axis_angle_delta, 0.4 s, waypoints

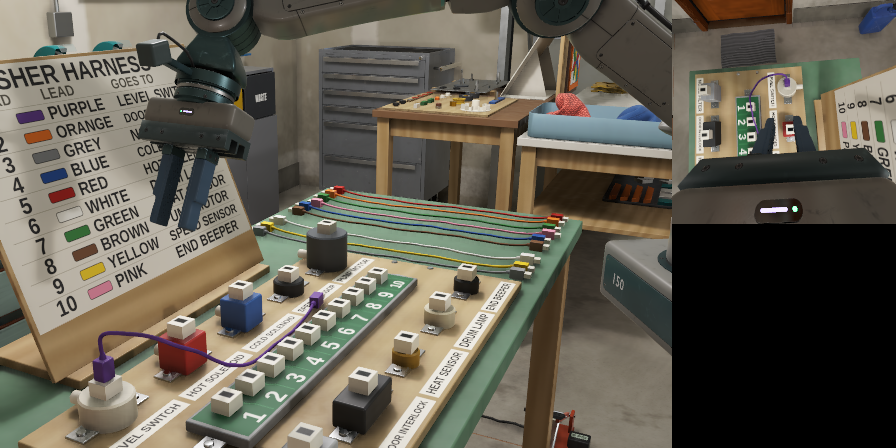R 775 137 196, 25 39 -88, 86 -52 1, 26. Base. Camera 672 871 417, -9 -95 -30, -100 9 0

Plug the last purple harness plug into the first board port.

position: -4.8 -5.3 -1.8; rotation: -0.85 0.52 0.07 18.5
base: 0.0 0.0 0.0
